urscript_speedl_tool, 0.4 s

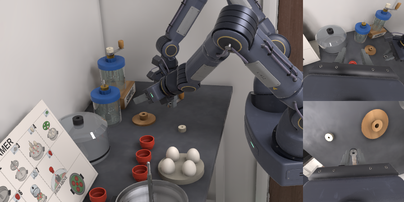R 13 883 1656, 0 100 0, -76 0 65, 22. L -76 749 1457, -64 53 55, 65 0 76, 46. Base. Camera 951, -3 47 88, 100 7 0

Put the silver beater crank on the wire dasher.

speedl(in_tool([0.106, 0.122, -0.114, -0.01, 0.01, 1.21]), a=5) # right
rq_move(255) # right
speedl(in_tool([0.000, -0.001, 0.001, 0.00, 0.00, 0.00]), a=5) # left
rq_move(147) # left
set_base([0.000, 0.000, 0.000])
